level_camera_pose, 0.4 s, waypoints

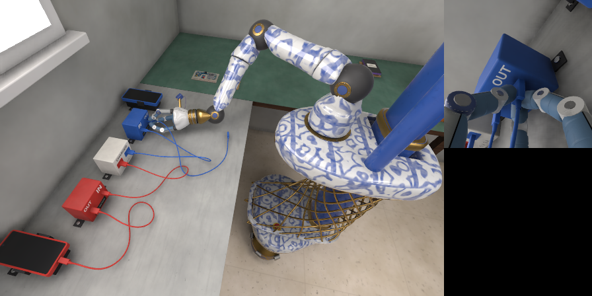R -248 602 635, -99 14 -5, 14 99 1, 3, tips 0 -10 145, 3 9 143, -8 7 146. Base. Camera 1447, 4 76 64, 100 -5 0
R438651409401514495514599501003t500500500i500500500m500500500 B500500500

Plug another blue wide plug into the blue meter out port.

R438651409401515494515599501022t500490502i514503503m491503501
